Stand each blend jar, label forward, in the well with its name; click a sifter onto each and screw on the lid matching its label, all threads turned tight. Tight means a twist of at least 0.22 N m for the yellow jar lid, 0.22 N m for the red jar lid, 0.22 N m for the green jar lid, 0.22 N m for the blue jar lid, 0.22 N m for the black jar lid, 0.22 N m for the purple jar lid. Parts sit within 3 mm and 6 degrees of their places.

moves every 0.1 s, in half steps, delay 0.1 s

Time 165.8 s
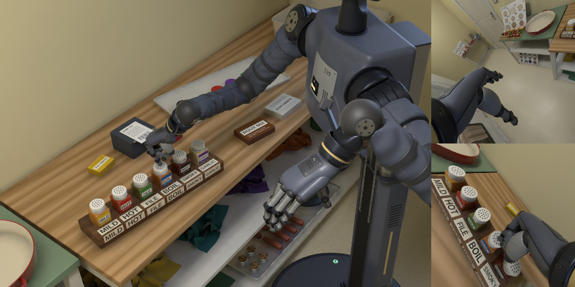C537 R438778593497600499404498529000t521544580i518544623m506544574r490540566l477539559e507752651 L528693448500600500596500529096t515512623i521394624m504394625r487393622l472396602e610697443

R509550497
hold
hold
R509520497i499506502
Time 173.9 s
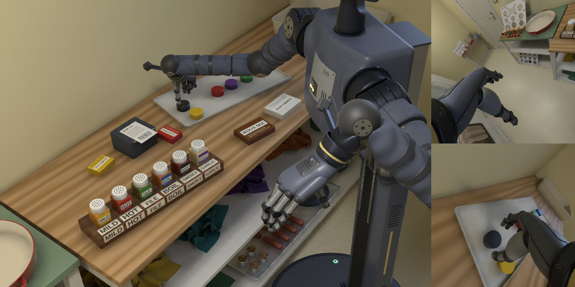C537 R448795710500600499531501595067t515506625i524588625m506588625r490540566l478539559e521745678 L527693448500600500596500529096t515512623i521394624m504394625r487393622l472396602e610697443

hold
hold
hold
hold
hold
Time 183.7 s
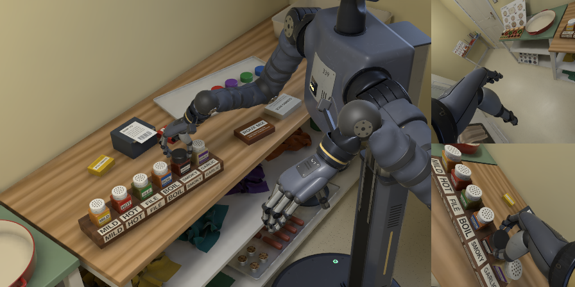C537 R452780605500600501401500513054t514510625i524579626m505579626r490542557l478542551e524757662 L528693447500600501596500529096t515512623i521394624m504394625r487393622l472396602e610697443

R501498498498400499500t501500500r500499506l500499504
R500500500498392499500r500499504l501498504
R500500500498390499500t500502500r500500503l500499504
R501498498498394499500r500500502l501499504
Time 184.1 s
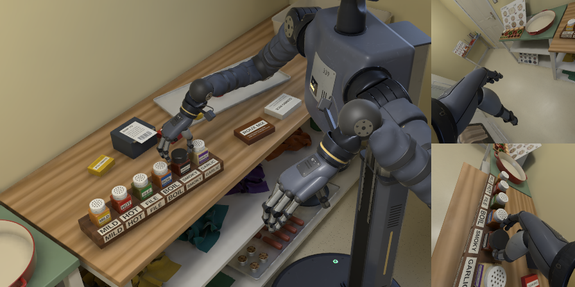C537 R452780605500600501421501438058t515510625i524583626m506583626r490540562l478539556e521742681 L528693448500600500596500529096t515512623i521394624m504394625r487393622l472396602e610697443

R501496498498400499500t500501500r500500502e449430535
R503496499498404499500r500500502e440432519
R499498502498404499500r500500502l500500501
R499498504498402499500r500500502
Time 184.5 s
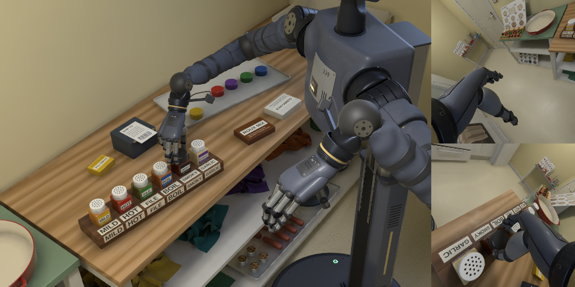C537 R452779605500600501483501401058t515510625i524583626m506583626r490540565l479539559e509730684 L528693448500600500596500529096t515512623i521394624m504394625r487393622l472396602e610697443

R502500501498394499500
R502498501498390499500
R500498500500388500500
R500498500500396500500
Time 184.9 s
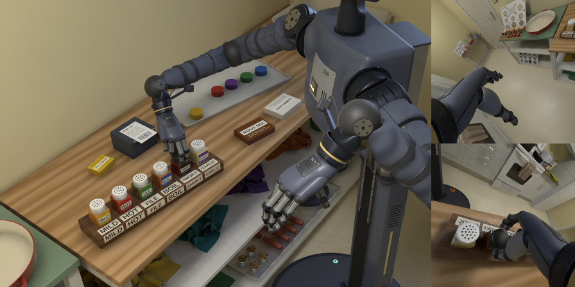C537 R452779605499600500560500420057t515510625i524583626m506583626r490540566l478539560e496731671 L528693448500600500596500529096t515512623i521394624m504394625r487393622l472396602e610697443

R500498500501414498500
R501500503503440499500
R501500503502472501500
hold
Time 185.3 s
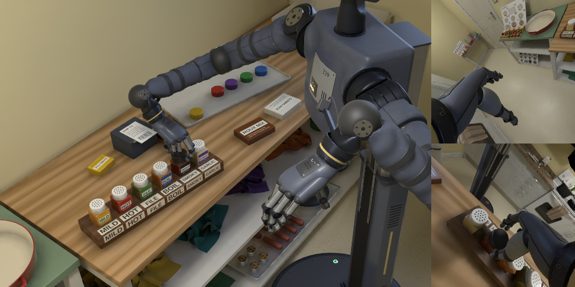C537 R453779605500600500589500455057t515510625i524583626m506583626r490540566l478539560e489729661 L527693447500600500596500529096t515512623i521394624m504394625r487393622l472396602e610697443

hold
hold
R498502499t500505500i500495500m500495500
hold
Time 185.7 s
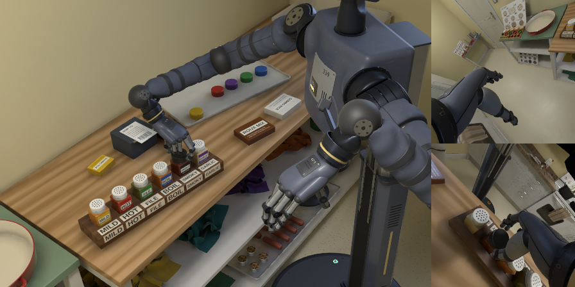C537 R452779605500600500589500455056t515511625i524582626m506582626r490540566l478539560e489729661 L528693448500600500596500529096t515512623i521394624m504394625r487393622l472396602e610697443

R500502500m500494500
R499502502t500504500i500495500m500494500
R501504503t500499500i500494500m500494500
Rt500501500i500499500m500499500
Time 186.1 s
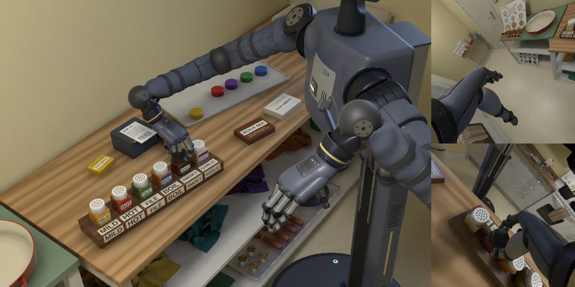C537 R452780605500600500589500455047t515514625i524576626m506576626r490540566l478539560e489729661 L528693448500600500596500529096t515512623i521394624m504394625r487393622l472396602e610697443

Rt501512498i499496499m500495498r500500499l500500499
R497504501500504500500t502525495i499492498m500491497r500500497l501500497
R497504501500524500500t503530493i499486497m500487495
R500502500500548500500m500486496r500500497l501501497
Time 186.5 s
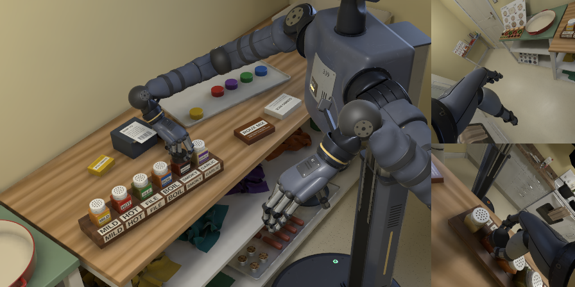C537 R452780605500600500586500449044t515517624i524576625m506576625r490540563l479539557e490730662 L528693447500600500596500529096t515512623i521394624m504394625r487393622l472396602e610697443

R502502501500576500500t503529493i498484497m499484495r500500497l501501497e539504558
R500504500500600500500
R499504502500610500500r500500497l500500498
R499502502500612500500
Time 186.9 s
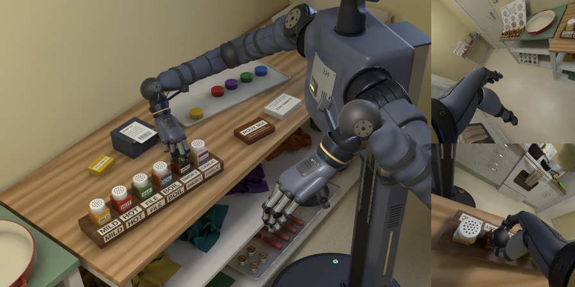C537 R452780605500600501534501406044t515517624i523576625m505575625r490540560l479540554e501731676 L528693448500600500596500529096t515512623i521394624m504394625r487393622l472396602e610697443

R499504502500610500500i499485497m500486496r500501497l500500498
R500504500497608501500e569518540
R501502498497604501500e578560505
R500502500500602500500r500501499l500501499e570572484
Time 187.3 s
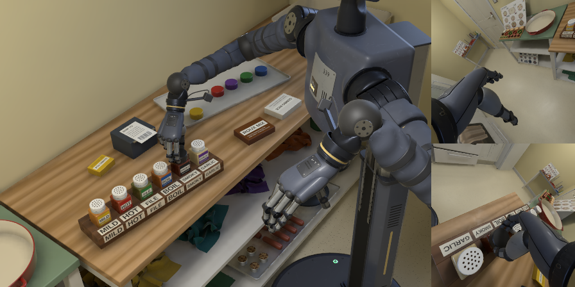C537 R452780605500600500456500410044t515516624i524575625m506575625r490541558l479540552e516735684 L528693448500600500596500529096t515512623i521394624m504394625r487393622l472396602e610697443

R500504500500606500500
R498504499502610501500e546574445
R497504501502612501500r499501499l500501499
R497502501499612502500
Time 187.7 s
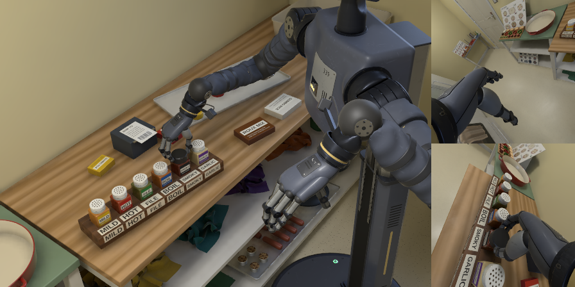C537 R452780606501600500405501470044t515516624i524575625m506575625r490542557l478541552e525751673 L528693448500600500596500529096t515512623i521394624m504394625r487393622l472396602e610697443

R497502501501600503500
R498502499502582501500
R498502499502552501500
hold
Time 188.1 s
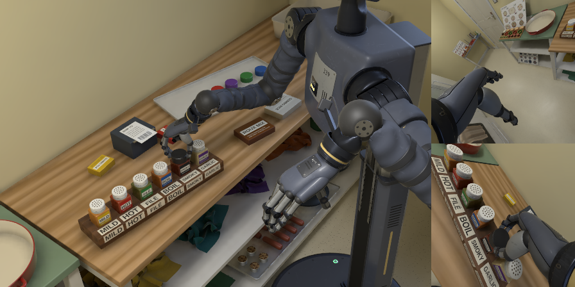C537 R452780605500600500404500529044t514516624i524575625m506575625r490542556l478542551e527761655 L528693447500600500596500529096t515512623i521394624m504394625r487393622l472396602e610697443

R499502502500504500500
R499502502500502500500
hold
Rt502527494i498487498m500487497r500501499
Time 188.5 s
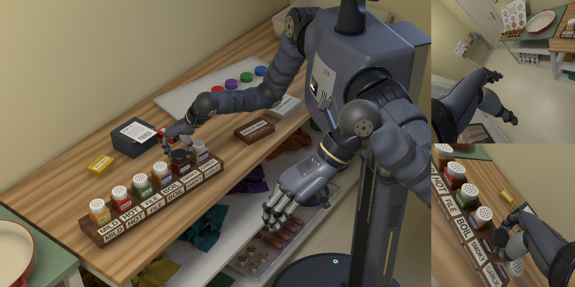C537 R452780606500600500405500531044t515516624i524575625m506575625r490542556l478542551e527761654 L528693448500600500596500529096t515512623i521394624m504394625r487393622l472396602e610697443

Rt501513498i499494499m500494499
R497500501t500499500i500501500m500501500r500499500
R497498501t500498500i500502500m500502500r500499500
Rt500498500i500503500m500503500
R500496500500482500500t500497500i500504500m500504500
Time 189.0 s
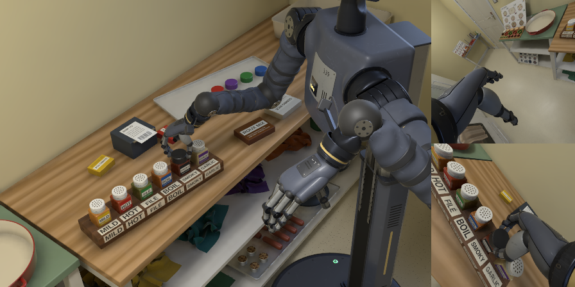C537 R452780606500600500405500531049t515513624i524577625m506577625r490542556l478542551e526761654 L528693448500600500596500529096t515512623i521394624m504394625r487393622l472396602e610697443

R500498500500460500500t500496500i500505500m500505500r500499502l500499501
R500500500500432500500t500497500m500504500r500499506l501498505e497466579
R500500500500406500500t500499500m500503500r500499505l500499504
R500498500498392499500i500501500l500499503
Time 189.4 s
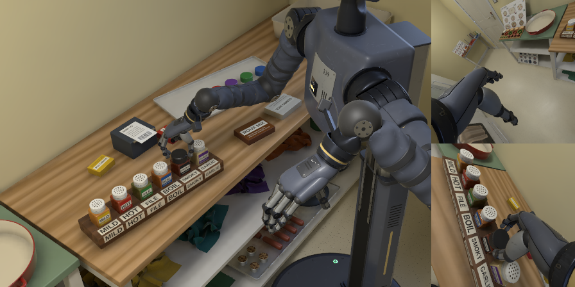C537 R452780605500600501400500492057t515510624i524582625m506582625r490540560l478540554e525754670 L528693447500600501596500529096t515512623i521394624m504394625r487393622l472396602e610697443

R502498501498388499500t500501500r500501504l500500502
R503498499498392499500
R501498498498396499500l501500502
R499498497498398499500r500500502e442438518
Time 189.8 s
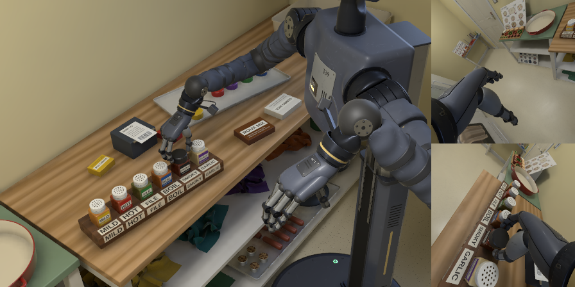C537 R452780605500600501438501422057t515510624i524582625m506583625r490541564l478540557e517738684 L528693448500600500596500529096t515512623i521394624m504394625r487393622l472396602e610697443

R498498499498400499500l500500502e436448497
R499498502498398499500r500499501l500500502
R500500500498394499500r500499501
R501500498498390499500
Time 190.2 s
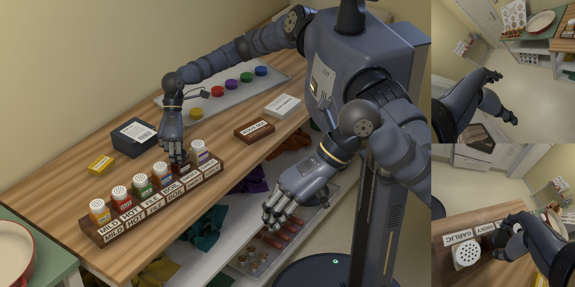C537 R452780606500600501510501400057t515510624i524582625m506583625r490541566l478540559e504731679 L528693448500600500596500529096t515512623i521394624m504394625r487393622l472396602e610697443

R501498498501388498500
R503498499501394498500l501499500
R502498501500412500500
R500500500502438501500
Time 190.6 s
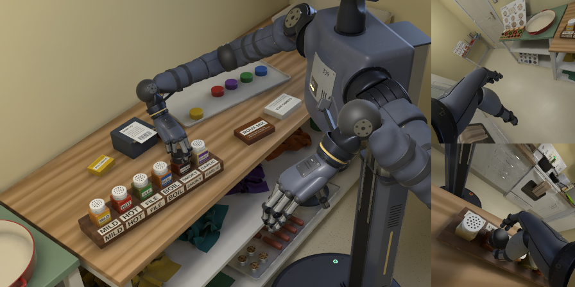C537 R452780605500600499578500438057t515510624i524582625m506583625r490540566l479539559e491730664 L527693447500600500596500529096t515512623i521394624m504394625r487393622l472396602e610697443

R500500500503468499500
hold
hold
hold
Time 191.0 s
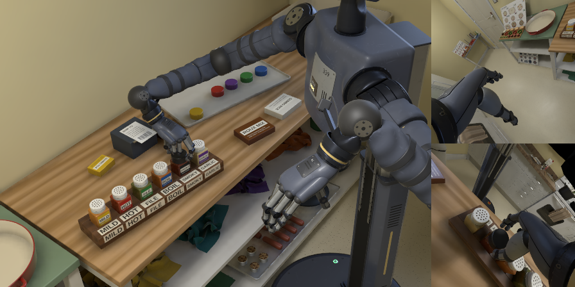C537 R452780605500600500590500455057t515510624i524582625m506583625r490540566l479539559e489730660 L528693448500600500596500529096t515512623i521394624m504394625r487393622l472396602e610697443

hold
Rt500505500i500495500m500495500
R500502500
R499504502t500505500i500495500m500495500
Rt500504500i500495500m501495500
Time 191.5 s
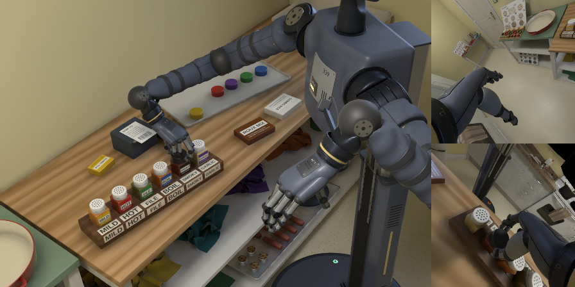C537 R452780605500600500589500455049t515514624i524578625m506578625r490540566l479539559e489730660 L528693448500600500596500529096t515512623i521394624m504394625r487393622l472396602e610697443

R500502500t500499500i500495500m501495500
R500502500t501505500i500498500m500498500
Rt501517498i499494499m499494498r500500497l500501498
R499504502499504502500t502528494i499489498m499489496l500500497
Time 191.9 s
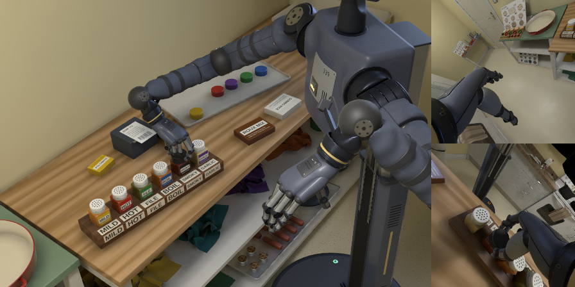C537 R452780605500600500589500455046t515515625i524576625m506576626r490540566l479539559e489730660 L528693447500600500596500529096t515512623i521394624m504394625r487393622l472396602e610697443

R500504500499522502500t502529493i499487498m500487496r500500497
R500502500500546500500t503530492i499485497m500485496r500500497l501500498
R500502500500572500500r500500497l501501498
R500504500500594500500i498485497r500500497l501501498e551508570
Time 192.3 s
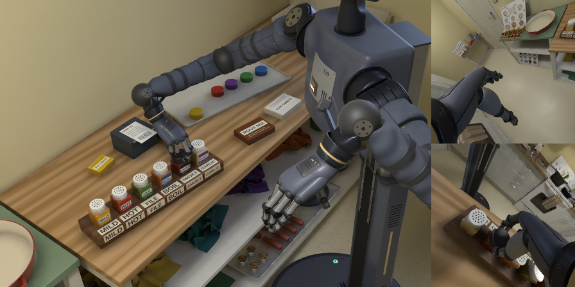C537 R452780605500600501570501429043t514517624i525576625m506576625r490540562l479539556e494731667 L528693447500600500596500529096t515512623i521394624m504394625r487393622l472396602e610697443

R500504500500604500500r500500497l500500498
R500504500498606499500
R498504499498604499500r500501497l500500498
R498504499500602500500
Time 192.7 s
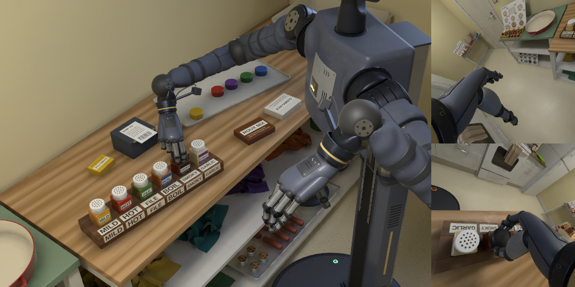C537 R452781605500600500500500400043t515517624i525576625m506576625r490540559l479540553e507731682 L528693448500600500596500529096t515512623i521394624m504394625r487393622l472396602e610697443

R501504498499602502500e563526526
R499502497499602502500r499501499l500501499e579574489
R498504499500606500500e573588462
R497504501500608500500
